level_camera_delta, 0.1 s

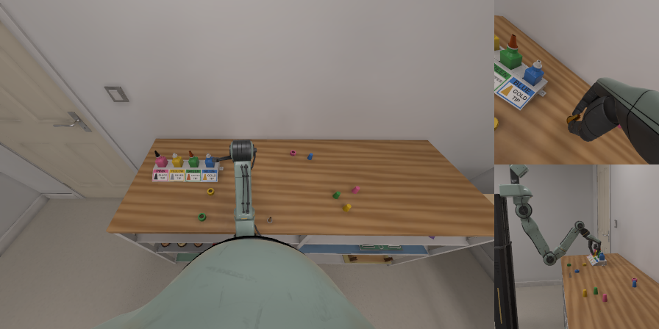R -37 618 502, 0 100 0, -1 0 100, 2, tips 19 42 148, 21 72 150, 9 54 76, -13 51 67. Base. Head 5 50. Camera 758, 0 77 64, 100 0 0

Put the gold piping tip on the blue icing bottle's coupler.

R457487524500498500498t501508498i501492498m500499500r500500500 E501500
